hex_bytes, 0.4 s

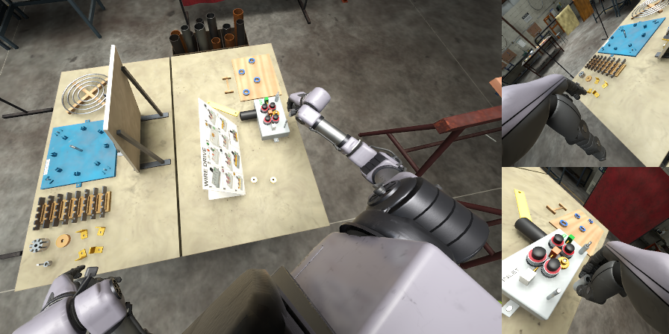R 203 705 526, 0 100 0, -28 0 96, 12, tips 14 34 124, 22 60 126, 5 60 125, -12 41 58, -27 39 53. L -441 554 -147, 0 100 0, 99 0 -17, 96, tips 15 12 123, 26 -105 124, 5 -106 125, -16 -106 122, -40 -102 103. Base. Camera 842, 0 95 32, 100 0 0

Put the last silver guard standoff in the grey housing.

95A6C76EA7EE7FC572FFF8008008008008008008008008007FE80B7EB7FD80A7EA800800800800800800000800800800800800800800800800800800800800800800800800800
